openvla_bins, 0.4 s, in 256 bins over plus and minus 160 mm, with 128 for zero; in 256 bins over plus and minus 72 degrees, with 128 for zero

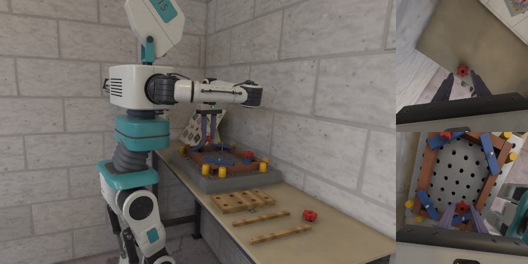R 51 26 1255, -3 98 19, -82 8 -57, 41. L -258 47 1638, -4 98 19, 92 11 -37, 52. Base. Camera 424, 3 -98 -19

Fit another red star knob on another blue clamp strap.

93 129 160 130 77 118 62 128 128 128 128 128 128 103 128 128 128
